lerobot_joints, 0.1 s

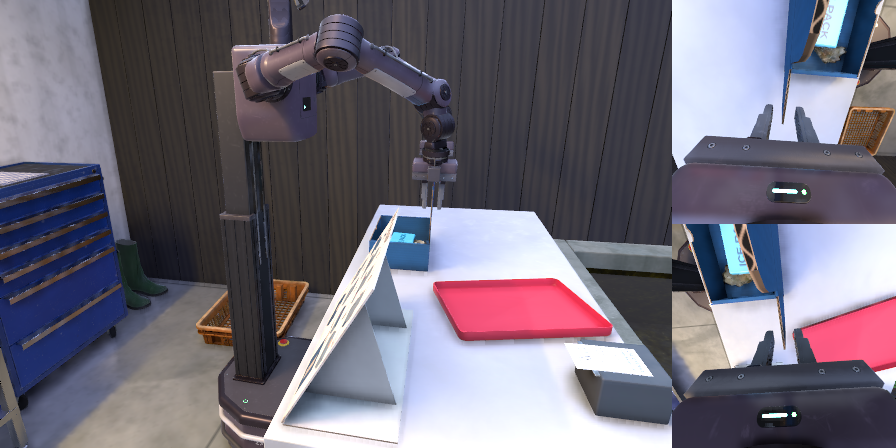R joints 107 32 -125 89 -60 19 -124, 534 -173 1022, -2 10 -99, 100 2 -2, 28. L joints 106 37 -123 91 -62 16 -124, 524 190 1021, -1 -10 -99, -100 -2 2, 31. Torso joints 850. Base. Camera 574 -1330 1342, -25 92 -31, 97 25 -2
{"right_j1.pos": 107.3, "right_j2.pos": 32.2, "right_j3.pos": -125.2, "right_j4.pos": 88.8, "right_j5.pos": -59.9, "right_j6.pos": 19.0, "right_j7.pos": -124.3, "right_grip.pos": 26, "left_j1.pos": 106.1, "left_j2.pos": 36.7, "left_j3.pos": -122.9, "left_j4.pos": 91.5, "left_j5.pos": -62.0, "left_j6.pos": 16.2, "left_j7.pos": -124.2, "left_grip.pos": 28, "t1.pos": 850.1, "forward.pos": 0.0, "left.pos": 0.0, "turn_left.pos": 0.0}

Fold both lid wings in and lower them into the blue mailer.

{"right_j1.pos": 107.2, "right_j2.pos": 32.1, "right_j3.pos": -125.2, "right_j4.pos": 88.7, "right_j5.pos": -60.0, "right_j6.pos": 19.1, "right_j7.pos": -124.4, "right_grip.pos": 23, "left_j1.pos": 106.2, "left_j2.pos": 36.8, "left_j3.pos": -122.9, "left_j4.pos": 91.5, "left_j5.pos": -62.1, "left_j6.pos": 16.2, "left_j7.pos": -124.3, "left_grip.pos": 27, "t1.pos": 850.1, "forward.pos": 0.0, "left.pos": 0.0, "turn_left.pos": 0.0}
